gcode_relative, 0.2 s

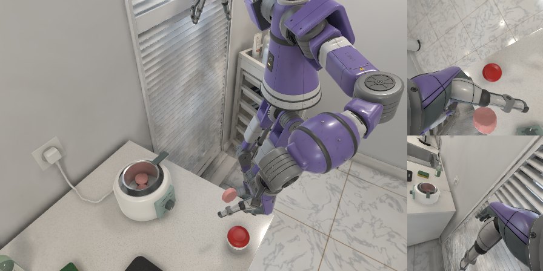R 294 10 1328, 0 0 -100, 100 0 0, 96, tips 15 -12 123, 21 106 124, 4 106 125, -13 107 122. L 339 543 1029, 53 -52 -67, 61 -31 73, 67, tips 87 15 97, 21 -64 126, 4 -71 125, -12 -58 121. Camera 522 907 1675, -15 -70 -70, -98 22 0

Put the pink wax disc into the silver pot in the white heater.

T2 G91 G1 X20.0 Y-6.6 Z1.5 A1.3 B3.5 C-0.3 S67.5
